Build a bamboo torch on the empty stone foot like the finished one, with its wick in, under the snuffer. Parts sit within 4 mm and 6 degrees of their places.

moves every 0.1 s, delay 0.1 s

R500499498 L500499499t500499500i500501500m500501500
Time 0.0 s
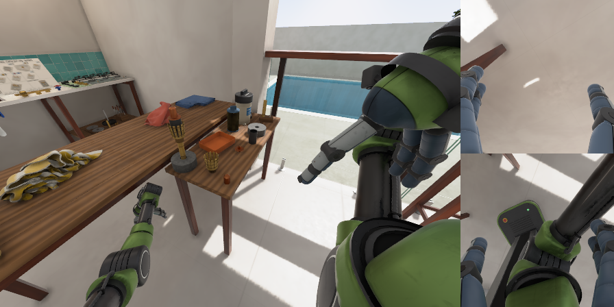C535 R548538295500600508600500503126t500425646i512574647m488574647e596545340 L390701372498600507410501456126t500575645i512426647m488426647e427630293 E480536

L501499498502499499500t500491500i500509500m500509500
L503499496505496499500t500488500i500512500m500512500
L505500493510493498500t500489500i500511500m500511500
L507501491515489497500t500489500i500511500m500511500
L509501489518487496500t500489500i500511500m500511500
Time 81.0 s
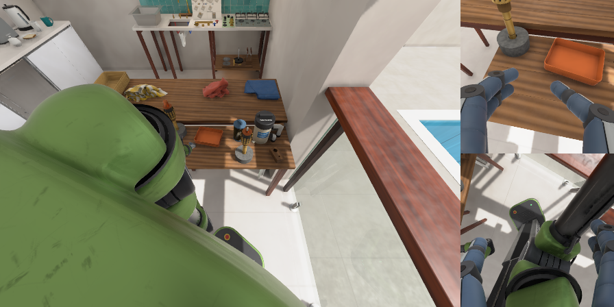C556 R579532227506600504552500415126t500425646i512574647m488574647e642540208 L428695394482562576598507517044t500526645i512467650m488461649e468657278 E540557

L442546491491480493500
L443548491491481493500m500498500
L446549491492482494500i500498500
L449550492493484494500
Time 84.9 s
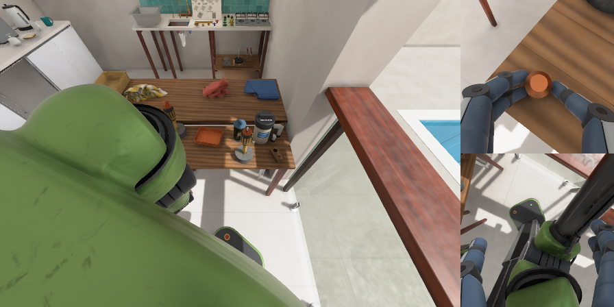C556 R579532227506600504552500415126t500425646i512574647m488574647e643540208 L394738395467577555586500551026t500522645i512480646m488480646e448653300 E540557

L500485500i500508498m500508498
L505471501
L514457504500501500500t500491497
L526447506m500509497
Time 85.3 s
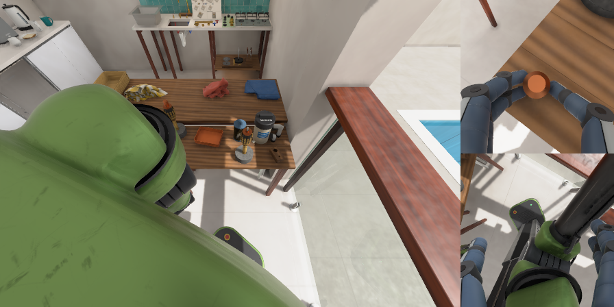C556 R579532227506600504552500415126t500425646i512574647m488574647e643540208 L394733395467577555586500551024t500521645i512480646m488479647e451654297 E540557

L537443507500502500500
L546444507500503500500
L551446507500504500500
L555448507501504500500
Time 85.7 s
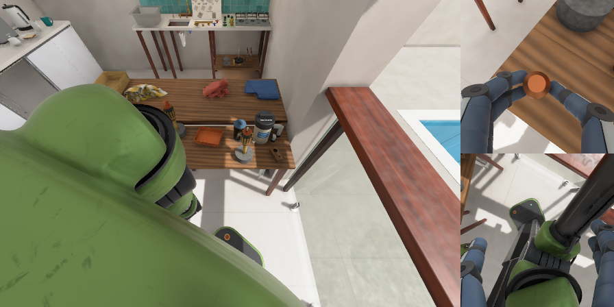C556 R579532227506600504552500415126t500425646i512574647m488574647e642540209 L406716398468577556587500549024t500521645i512480646m488480646e460656290 E540557

L557451506501505500500
L559453505501506500500
L560455505500507500500
L561457505500509499500
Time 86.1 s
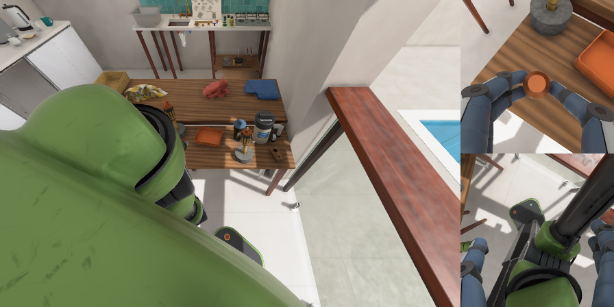C556 R579532227506600504552500415126t500425646i512574647m488574647e642540208 L424701400471577557590500544024t500521645i512480646m488480646e465657283 E540557

L562458504500510499500
L563459504500512499500
L563461504500513500500
L563462504501514500500
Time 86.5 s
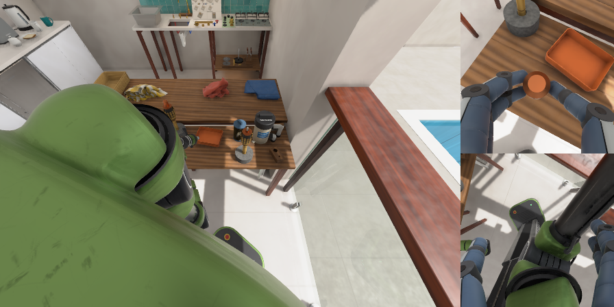C556 R579532227506600504552500415126t500425646i512574647m488574647e642540208 L443688401478577560594500535024t500521645i512480646m488480646e466657281 E540557

L564462503501516500500
L565463503500517499500
L565464503500519499500
L565465503500520499500
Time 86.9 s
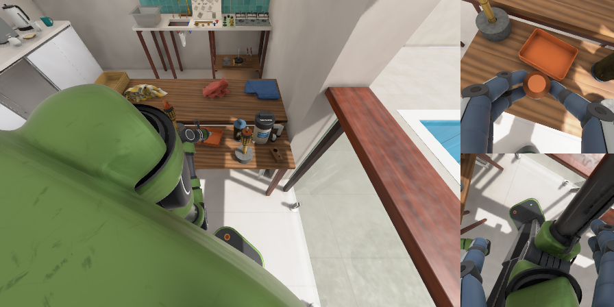C556 R579532227506600504552500415126t500425646i512574647m488574647e642540208 L464676403488577563598501519024t500521645i512480646m488480646e466657283 E540557

L566466502500521499500
L566467502500522499500
L567468502500523500500
L567469502500524500500
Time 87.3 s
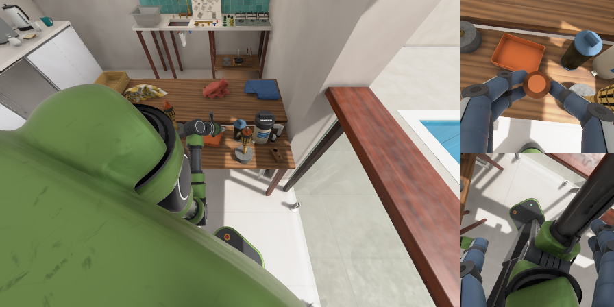C556 R579532227506600504552500415126t500425646i512574647m488574647e642540208 L485666403502577564600500497024t500521645i512480646m488480646e466656290 E540557

L568470502500525500500
L568472502500524499500
L568474502500523499500
L563478502500520499500
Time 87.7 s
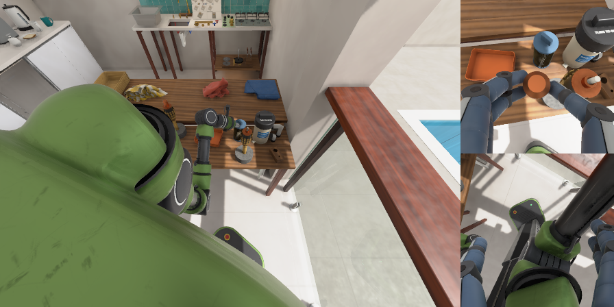C556 R579532227506600504552500415126t500425646i512574647m488574647e642540208 L507657404518577562596501471024t500521645i512480646m488480646e469655301 E540557

L555484501500517499500
L541494500500512499500
L525505499t500491498i500509497
L511510499500504500500
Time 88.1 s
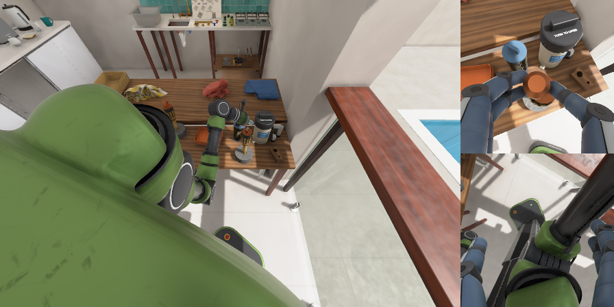C556 R579532227506600504552500415126t500425646i512574647m488574647e642540207 L524653405529577558589500455024t500521645i512480646m488480646e473653308 E540557

hold
hold
hold
hold
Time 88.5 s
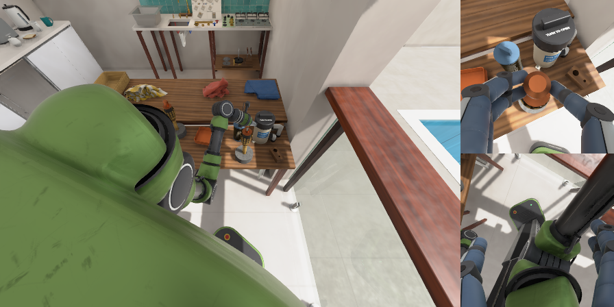C556 R579532227506600504552500415126t500425646i512574647m488574647e642540208 L526655404530577557588500453024t500521645i512480646m488480646e473653308 E540557

hold
L500504499499500500500
L502508499498500500500
L502511499
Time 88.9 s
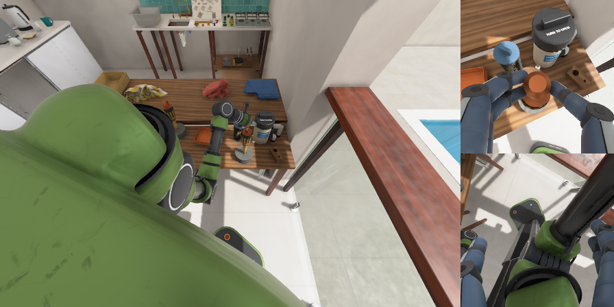C556 R579532227506600504552500415126t500425646i512574647m488574647e642540208 L526656404530577556588500453024t500521645i512480646m488480646e473653307 E540557

L501512499
L500513500
L499514500
L499518500
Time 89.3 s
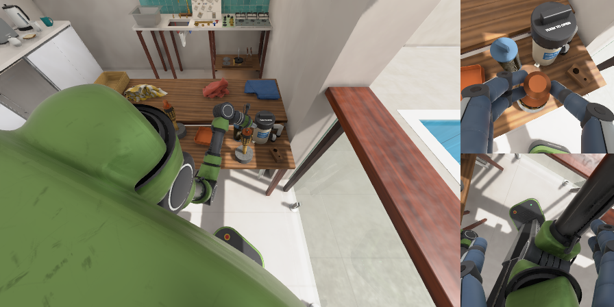C556 R579532227506600504552500415126t500425646i512574647m488574647e642540208 L526660404530578555588500453024t500521645i512480646m488480646e473653306 E540557

L498522500
L498522499
L498518499
L499512499
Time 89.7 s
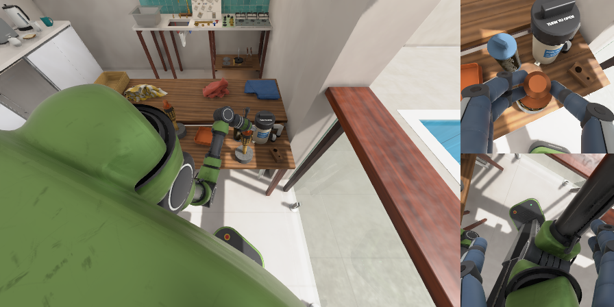C556 R579532227506600504552500415126t500425646i512574647m488574647e642540208 L526666405530578555588500453024t500521645i512480646m488480646e472654304 E540557

hold
hold
hold
hold
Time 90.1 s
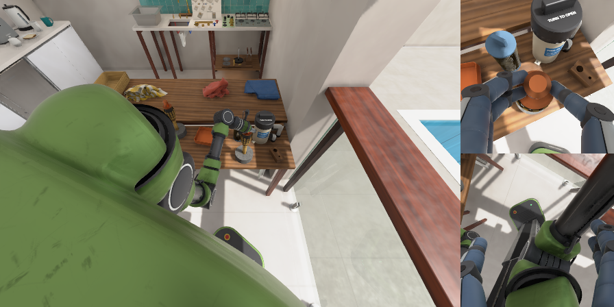C556 R579532227506600504552500415126t500425646i512574647m488574647e642540208 L526668405530577556588500453024t500521645i512481646m488480646e472654304 E540557

hold
L499501500t500495499i500504499m500504499
L498500500t500499500i500500501m500500501
L498498500t500502500i500498500m500498500
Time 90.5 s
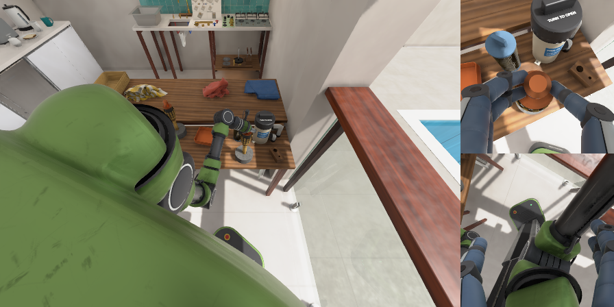C556 R579532227506600504552500415126t500425646i512574647m488574647e642540208 L526668405530577556588500453025t500522645i512480646m488480646e472654304 E540557

L498496499t500503500i500497500m500497500
L497489496t500504499i500496499m500496499
L495481492t500508500i500492500m500492500
L491471487t500513500i500486500m500486500
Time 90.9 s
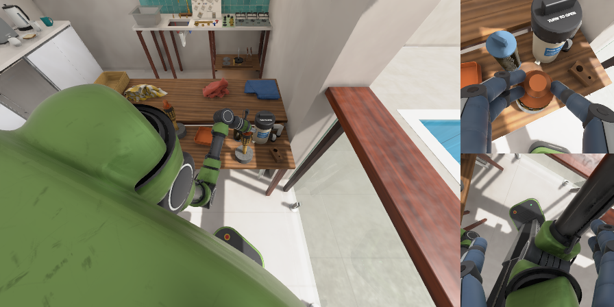C556 R579532227506600504552500415126t500425646i512574647m488574647e642540208 L526666404530578555588500453034t500526645i512476646m488475646e472654303 E540557

L486466482
L474469475i500491500
L462477469
L452491466
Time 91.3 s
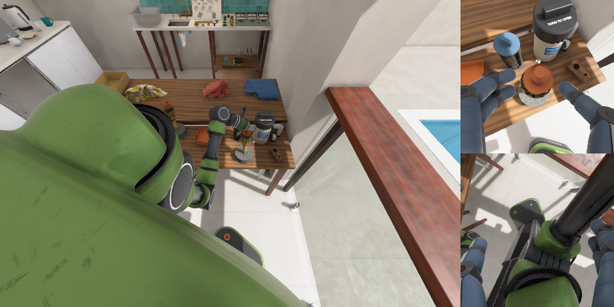C556 R579532227506600504552500415126t500425646i512574647m488574647e642540208 L519656397530578556588500453056t500537645i512464646m488464646e470655301 E540557

L448502467t500501500
L455509472
L465510479
L479508487
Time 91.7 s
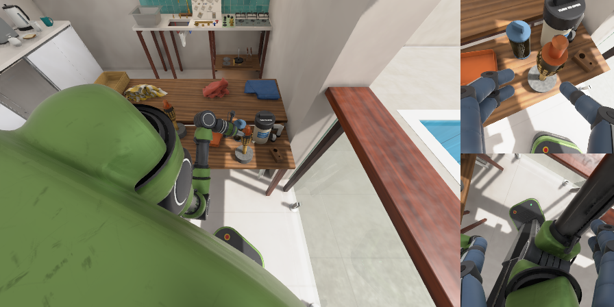C556 R579532227506600504552500415126t500425646i512574647m488574647e642540208 L506657388530577556588499453058t500538645i512463646m488463646e467656291 E540557

hold
L495502497
hold
L498500499
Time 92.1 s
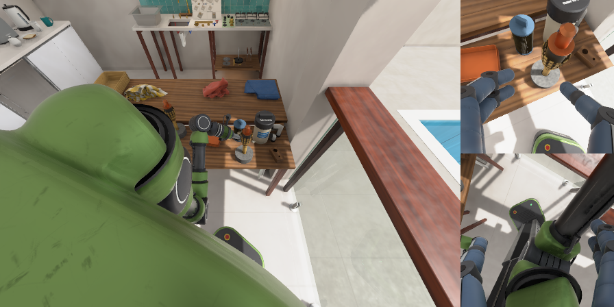C556 R579532227506600504552500415126t500425646i512574647m488574647e642540208 L503659387530578555588500453058t500538645i512463646m488463646e466657288 E540557

hold
hold
hold
hold
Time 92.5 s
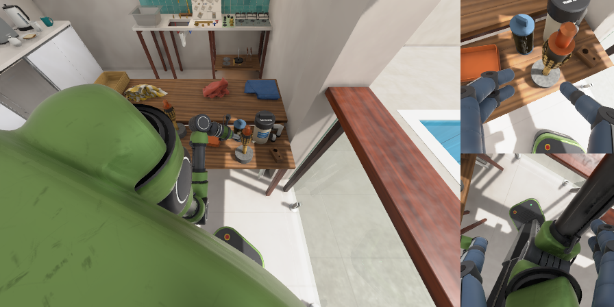C556 R579532227506600504552500415126t500425646i512574647m488574647e642540208 L503659387530578555588500453058t500538645i512463646m488463646e466657288 E540557

hold
hold
hold
hold
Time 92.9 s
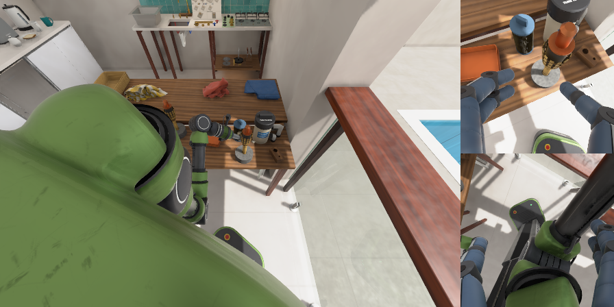C556 R579532227506600504552500415126t500425646i512574647m488574647e642540208 L503659387530578555588500453058t500538645i512463646m488463646e466657288 E540557

hold
hold
hold
hold
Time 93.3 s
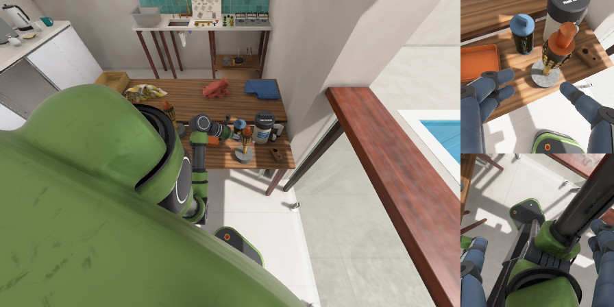C556 R579532227506600504552500415126t500425646i512574647m488574647e642540208 L503659387530578555588500453058t500538645i512463646m488463646e466657288 E540557

done
